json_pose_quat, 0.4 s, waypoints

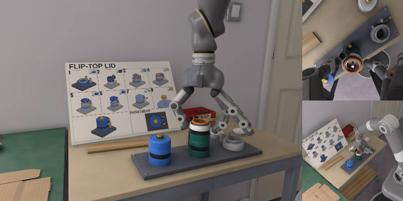R 513 -91 97, 0 0 -100, -77 -64 0, 64, tips 0 -45 170, 30 124 157, 0 42 172, -30 125 157. Base. Camera 93 319 303, 84 -50 -22, -51 -86 0
{"arm": {"position": [0.513, -0.091, 0.097], "rotation": [0.001, -0.906, 0.424, 0.003], "gripper": 0.064, "thumb": [0.000, -0.045, 0.170], "index": [0.030, 0.124, 0.157], "middle": [0.000, 0.042, 0.172], "ring": [-0.030, 0.125, 0.157]}, "base": [0.000, 0.000, 0.000]}

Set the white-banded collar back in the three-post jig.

{"arm": {"gripper": 0.051, "thumb": [0.000, -0.039, 0.162], "middle": [0.000, 0.034, 0.160], "ring": [-0.030, 0.125, 0.156]}}
